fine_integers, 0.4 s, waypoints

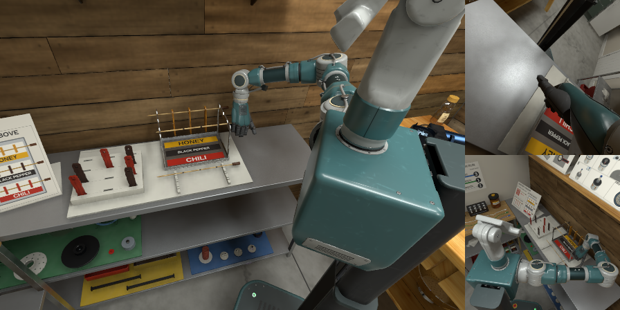R 405 -476 124, 31 -25 -92, -57 73 -39, 0, tips 64 96 80, 22 56 85, 5 57 89, -12 54 84, -29 50 73. Base. Camera 146 370 760, 23 -71 -67, -93 -37 7
40463,-47632,12426,-9647,27197,-5047,0,6401,9606,7962,2208,5640,8474,496,5706,8879,-1205,5365,8403,-2932,4958,7274,0,0,0

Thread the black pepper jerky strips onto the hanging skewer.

40680,-47830,12644,-9630,27214,-5048,0,6378,9570,7987,2207,5649,8485,496,5709,8881,-1204,5344,8375,-2980,4954,7272,7,2,-1
